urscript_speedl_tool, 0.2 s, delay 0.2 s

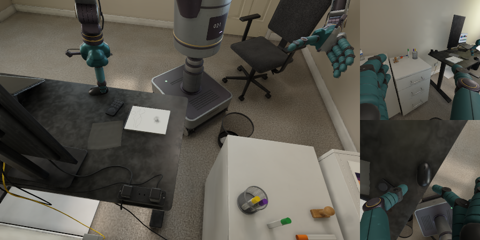R -390 690 744, -14 99 -3, -35 -3 94, 79, tips 0 -55 232, 37 164 207, 0 53 235, -37 164 206. L 667 498 750, -61 7 -79, -79 -1 62, 202, tips 0 120 232, 37 -117 234, 0 -117 234, -37 -117 234. Camera 1494, 3 81 59, 100 -4 0

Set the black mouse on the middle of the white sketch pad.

speedl(in_tool([0.027, 0.033, 0.022, 0.02, -0.18, 0.03]), a=5) # right
rq_move(154) # right
set_thumb([0.000, 0.000, 0.000]) # right
set_index([0.000, 0.000, 0.000]) # right
set_middle([0.000, 0.000, 0.000]) # right
set_ring([0.000, 0.000, 0.000]) # right
speedl(in_tool([0.000, 0.000, -0.001, 0.00, 0.00, 0.00]), a=5) # left
rq_move(0) # left
set_thumb([0.000, 0.000, 0.000]) # left
set_index([0.000, 0.000, 0.000]) # left
set_middle([0.000, 0.000, 0.000]) # left
set_ring([0.000, 0.000, 0.000]) # left
